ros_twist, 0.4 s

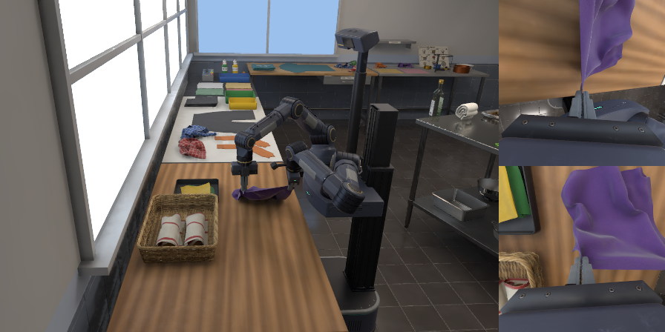R 498 175 105, 0 -1 -100, -100 -8 0, 2. L 292 179 109, 0 -39 -92, 0 -92 39, 2. Base. Camera 616 1813 905, -8 -92 -39, -100 8 2

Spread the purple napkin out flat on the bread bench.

right_twist: {linear: {x: -0.001, y: 0.057, z: -0.064}, angular: {x: 0.01, y: -0.01, z: 0.02}}
right_gripper: {position: 0.004}
left_twist: {linear: {x: 0.000, y: 0.057, z: -0.063}, angular: {x: -0.13, y: 0.00, z: 0.00}}
left_gripper: {position: 0.000}
cmd_vel: {linear: {x: 0.000, y: 0.000}, angular: {z: 0.000}}
